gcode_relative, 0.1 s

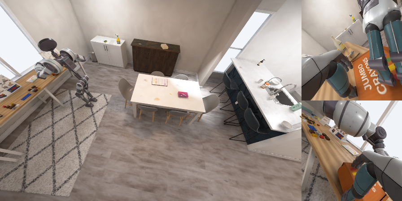R 611 -146 60, 20 22 -95, 81 52 29, 102, tips 24 -3 153, 30 119 155, 6 120 155. L 746 -224 51, 3 -19 -98, 24 95 -18, 70, tips 21 -13 154, 30 -103 155, 6 -103 155. Base. Camera -1713 1361 1660, 4 -61 -79, -98 -17 8

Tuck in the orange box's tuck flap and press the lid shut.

T1 G91 G1 X-0.8 Y-0.9 Z-2.7 A0.9 B-1.7 C0.4 S84.5
T1 M100 (thumb) -0.1 3.9 0.2
T1 M100 (index) 0.0 -2.8 1.0
T1 M100 (middle) -0.3 -2.2 -0.4
T2 G91 G1 X-0.3 Y-0.1 Z-0.2 A0.0 B0.0 C0.0 S69.9
